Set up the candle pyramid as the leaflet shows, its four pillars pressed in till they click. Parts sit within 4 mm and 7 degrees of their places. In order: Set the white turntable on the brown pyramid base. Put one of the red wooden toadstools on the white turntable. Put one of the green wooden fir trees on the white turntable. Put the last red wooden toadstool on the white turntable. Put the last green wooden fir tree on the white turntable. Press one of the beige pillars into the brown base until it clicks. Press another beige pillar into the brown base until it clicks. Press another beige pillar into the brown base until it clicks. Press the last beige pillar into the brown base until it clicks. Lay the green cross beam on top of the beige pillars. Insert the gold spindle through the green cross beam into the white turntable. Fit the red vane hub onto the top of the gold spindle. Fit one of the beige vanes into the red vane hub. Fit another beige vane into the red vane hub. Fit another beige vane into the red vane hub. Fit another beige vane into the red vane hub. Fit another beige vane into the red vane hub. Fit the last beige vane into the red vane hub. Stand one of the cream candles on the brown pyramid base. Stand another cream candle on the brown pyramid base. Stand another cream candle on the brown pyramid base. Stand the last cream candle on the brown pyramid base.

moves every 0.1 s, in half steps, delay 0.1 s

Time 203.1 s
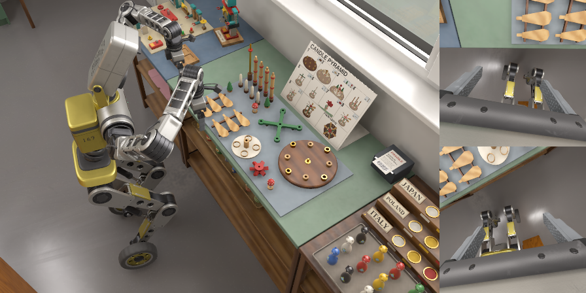C551 R471798522500600500533500405110e445756455 L445819612500600500533500405110e393775661

hold
R500494500 L500494500
R500480500e500482500 L500480500e500482500
R500464500e500464500 L500464500e500464500
R500452500e500454500 L500452500e500454500
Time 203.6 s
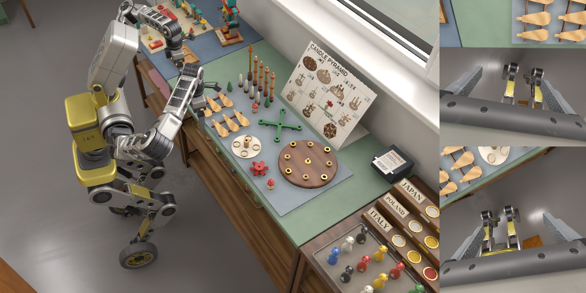C551 R471795522500600500533500405110e445755456 L445816612500600500533500405110e393774661

R500448500e500454502 L500448500e500454498
R500454500e500456502 L500452500e500456498
R500462500e500458500 L500460500e500460500
R500472500e503462496 L500474500e500462502
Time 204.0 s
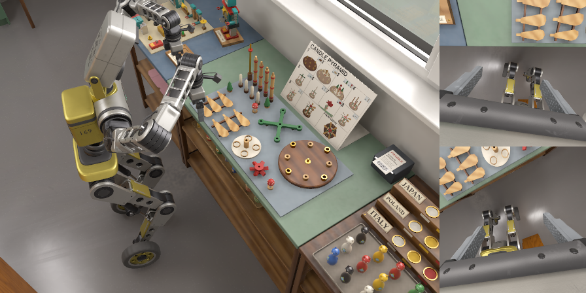C551 R471785522500600500533500405110e445745456 L445805612500600500533500405110e393764661

Re503478496 L500488500
hold
hold
hold
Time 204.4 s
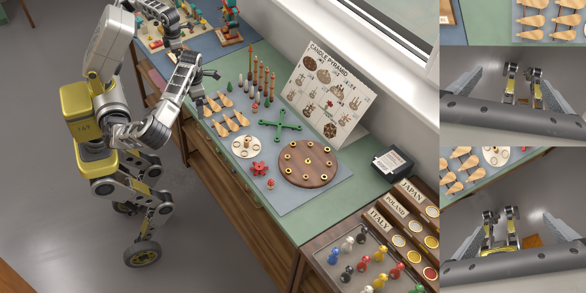C551 R471782522500600500533500405110e445740455 L445803612500600500533500405110e393759661

hold
hold
R500500502502500500500
R497500510506502503500
R492502517511504506500
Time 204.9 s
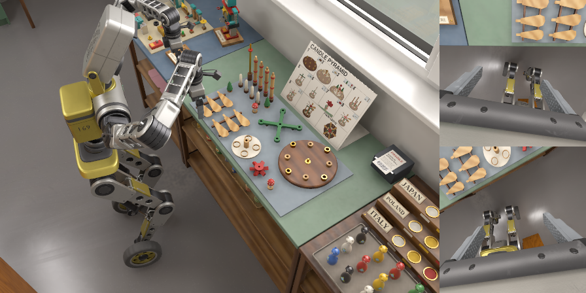C551 R471782522500600501533501405110e445740455 L445803612500600500533500405110e393759661

R488504527517506508500
R485504536522508513500
R481502546528510516500e505512493
R478496554533512521500e504514488
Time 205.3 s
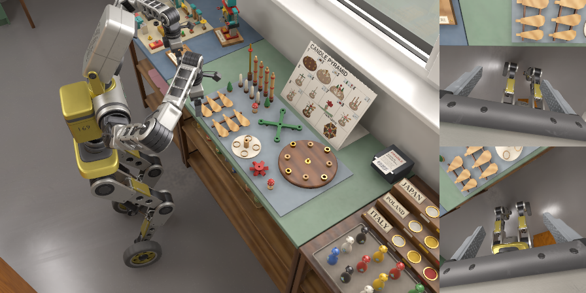C551 R469783529493599515527517405110e447742454 L445803612500600500533500405110e393759661

R476490559539516524500e506520487 L500500500
R475480563543520528500e508524483
R477468565546524535500e509526481
R480456568549530541500e509530481
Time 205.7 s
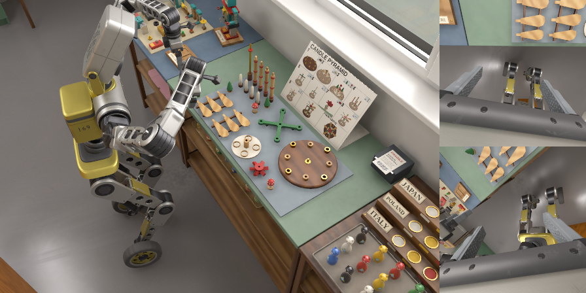C551 R463780542479587544509547412110e448746452 L445803612500600500533500405110e393759661

R487444567552534548500e507534479
R498430560553536552500
R511416552553540558500
R526406542551544568500
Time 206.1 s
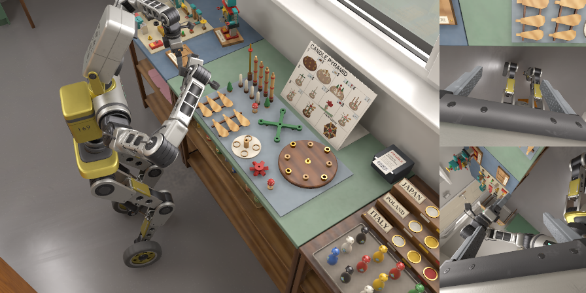C551 R462767555470553579467572439110e450753448 L445803612500600500533500405110e393759661

R540400530550546578500
R557398514548548589500e497530477
R575402498547546599500e495526479
R593418483546544607500e495528479
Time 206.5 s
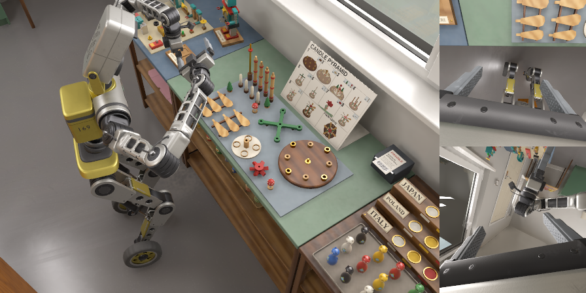C551 R474743560488500599409541489110e450761442 L445803612500600500533500405110e393759661

R612440467545544613500
R622468452542544617500
R623502440542540621500
R621536432539540623500
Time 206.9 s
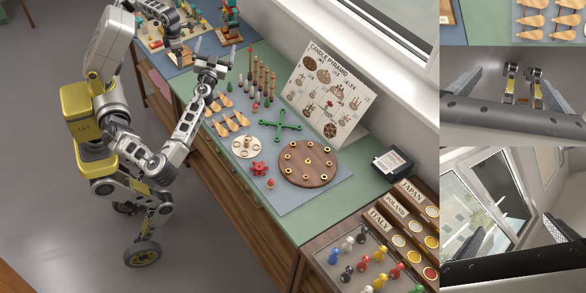C551 R495735552526476594407467518110e449766439 L445803612500600500533500405110e393759661

R611568429537538622500e489528480
R591594426536538622500e488528482
R567622426532538622500e486528482
R538638431526536617500e486524484
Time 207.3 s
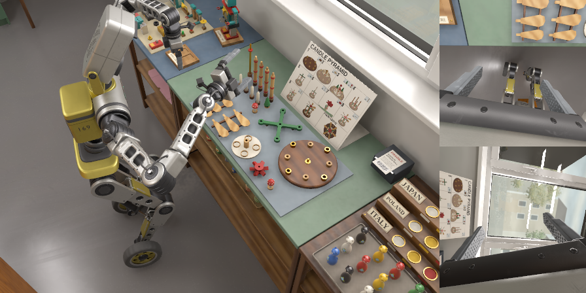C551 R517751537566496575477404515110e447772435 L445803612500600500533500405110e393759661

R507640432521536610500e484528482
R483630433515534599500e482528481
R463612430508530586500e476526481
R449592428502526575500e474526480
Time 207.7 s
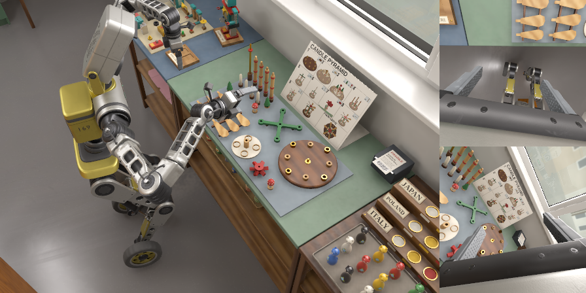C551 R517780522569541559553415496110e443778431 L445803612500600500533500405110e393759661

R437578429497522566500e469526477
R428570434494518560500e471522480
R424560439492514555500e470518484
R421548443491512551500
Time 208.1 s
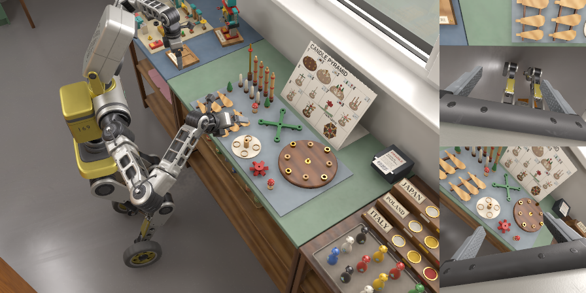C551 R503796507551571549585449486110e436784427 L445803612500600500533500405110e393759661

R423536447489508547500
R424530451490506541500
R429524456489504537500
R437516463490504531500
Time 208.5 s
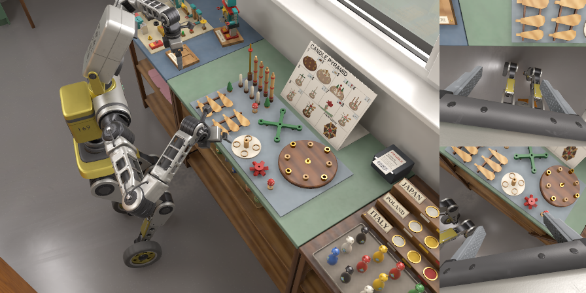C551 R486804496527587541596479482110e430787424 L445803612500600500533500405110e393759661

R446510468490502527500e481498493 Le500500500
R454508471493502521500
R461506476494500517500
R472502484494500513500
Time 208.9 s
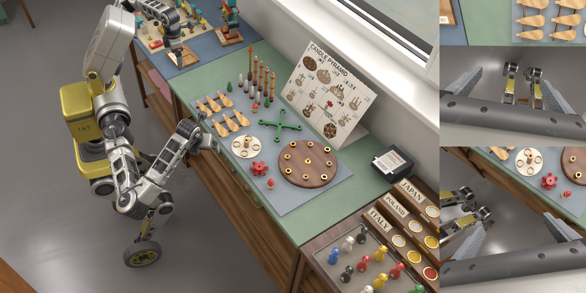C551 R475807490511593536598496481110e425787422 L445803612500600500533500405110e393759661

R485502492
R494502497497500504500
R498500498
hold
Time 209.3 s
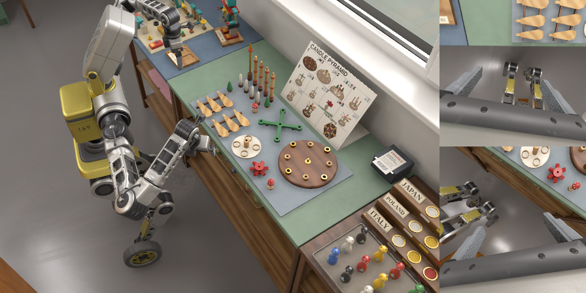C551 R472807488506594533598500481110e425787422 L445803612500600500533500405110e393759661

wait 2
L500500498
L499502494496498499500
L498504484490494501500
L500504474484492502500
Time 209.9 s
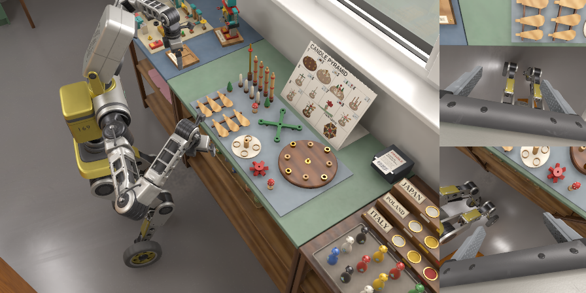C551 R472807488506594533598500481110e425787422 L445803611500600499533499406110e393759661

L499504464478488501500
L498504453471484502500
L496500443465478505500
L497494433456474508500e493516509
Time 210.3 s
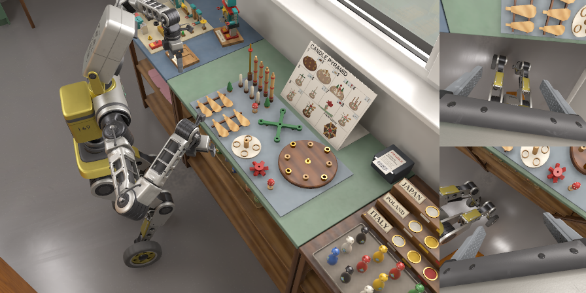C551 R472807488506594533598500481110e425787422 L444804604500599483541485410110e393762662

L496486427452470511500
L497478423447464515500
L501464421443460520500
L505452424438456528500
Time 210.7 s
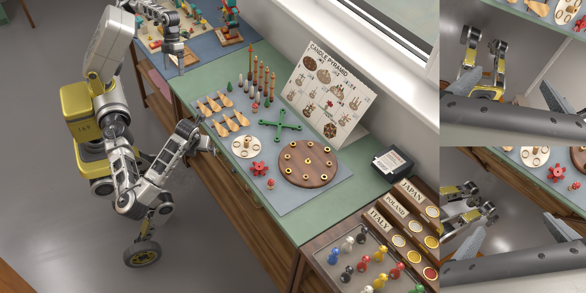C551 R472807488506594533598500481110e425787422 L444800586500584446565459436110e392767665

L510438429433452535500
L518426440429448543500
L527416453426446550500
L538410473423446558500
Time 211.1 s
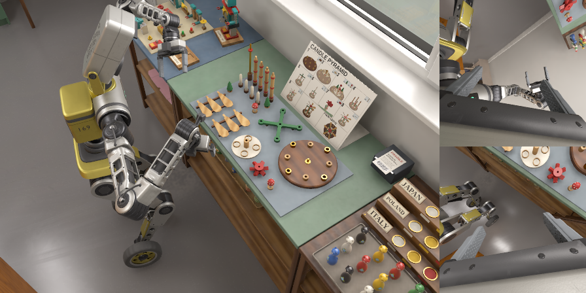C551 R472807488506594533598500481110e425787422 L446786572507549413592463486110e389774667

L549410495420446566500
L562414517417444573500
L573426540414446579500
L580444564414448581500
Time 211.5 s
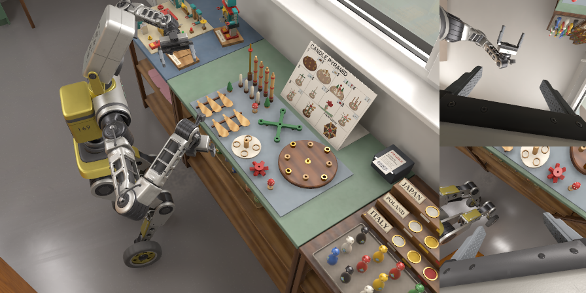C551 R472807488506594533598500481110e425787422 L456770571528509404595510529110e386779669

L583468584411450585500
L581494600411450589500
L577524614409450588500
L564552618409450586500
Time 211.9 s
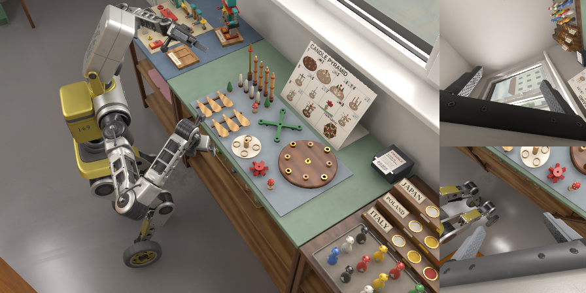C551 R472807488506594533598500481110e425787422 L473762588566483427552581527110e381785671

L550582618411450587500
L529604613413448585500
L507622606418446583500
L485636595422444580500
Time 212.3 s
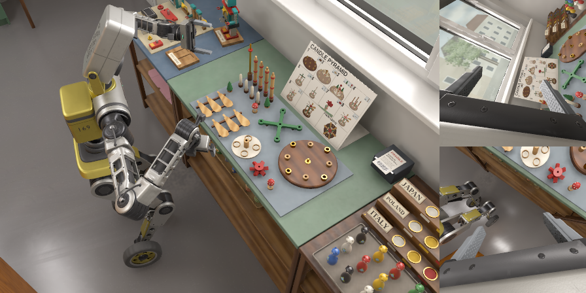C551 R472807488506594533598500481110e425787422 L484778612594500465489595472110e374791672

L463640580429444577500
L441640564435444574500
L422632552443444573500
L408622540450446570500
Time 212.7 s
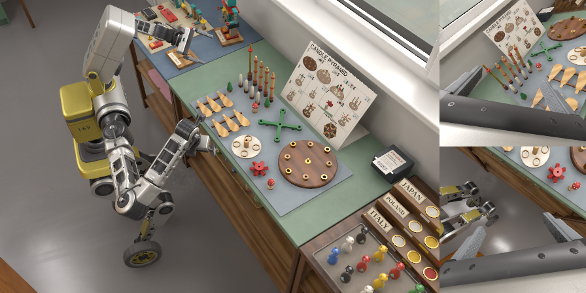C551 R472807488506594533598500481110e425787422 L475811631586550495469544416110e366793672

L397608526458448567500e478506499
L393594517465450562500e480510497
L391576511472454559500e482506498
L394560505478458556500e484502500
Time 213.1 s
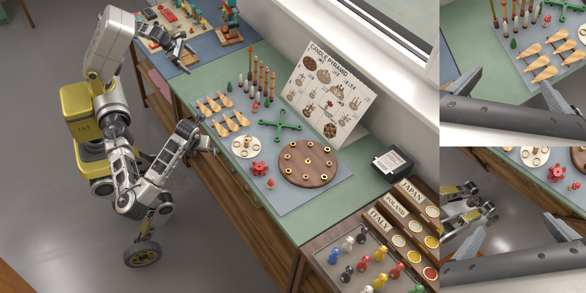C551 R472807488506594533598500481110e425787422 L453833637554584502493506400110e361794672

L401546502483464550500e486504498
L409534499488468545500e490500499
L419524499493474539500e492498499
L432516499496478532500
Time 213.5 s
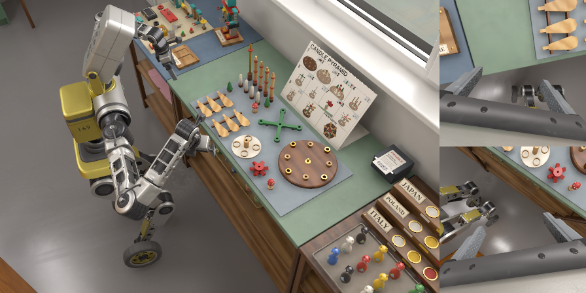C551 R472807488506594533598500481110e425787422 L434842637524597501517497401110e358794672

L444512498496482526500
L456506498497486522500
L470504498498492516500
L484502500499496508500
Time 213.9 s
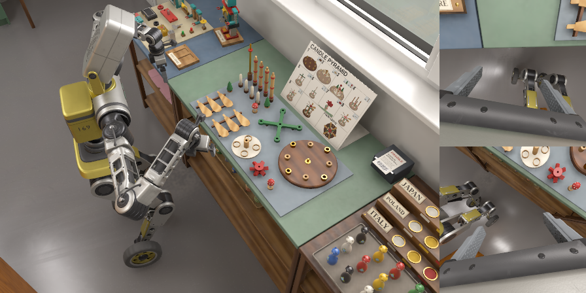C551 R472807488506594533598500481110e425787422 L421844637504600500531499405110e356793672

hold
hold
hold
B500500497
B500500491
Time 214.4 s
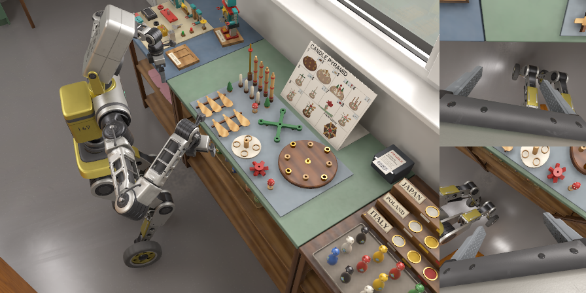C551 R472807488506594533598500481110e425787422 L419845637500600500533500405110e356793672

B501500482
B502500472
L502500498 B502500463
R498500498 B502500454
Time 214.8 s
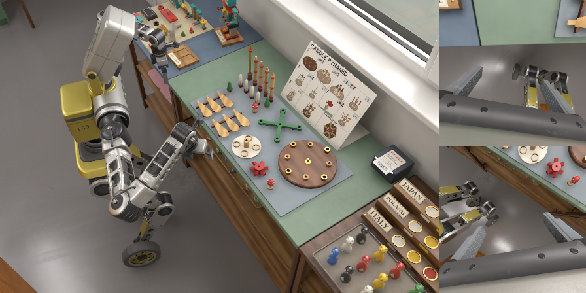C551 R469807483508594533597500476110e419787419 L424845635500600500528500404110e363793673

B503500447
B503500440
B503500434
B503500428
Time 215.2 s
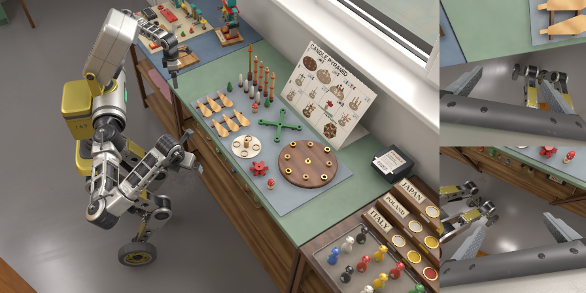C551 R460807469513594531592500461110e400787414 L439845626500600500513500401110e384793673

B504499424
L502500500 B504499421
B504500419
B504500417
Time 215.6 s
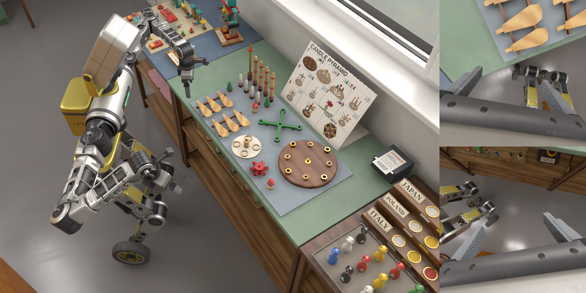C551 R443807452520594528581500442110e373787411 L458845609500600500490500400110e415793667

R498500501 B505500417
B504500419
B504500421
B504499425
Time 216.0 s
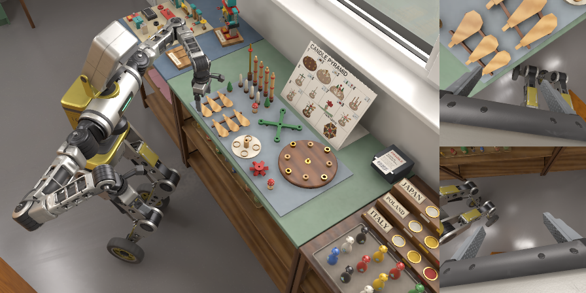C551 R421807438526594522565500424110e343787416 L474845586500600500466500406110e446793653

B504499429
B503500434
R500500500 L498500501 B503500440
B503500448
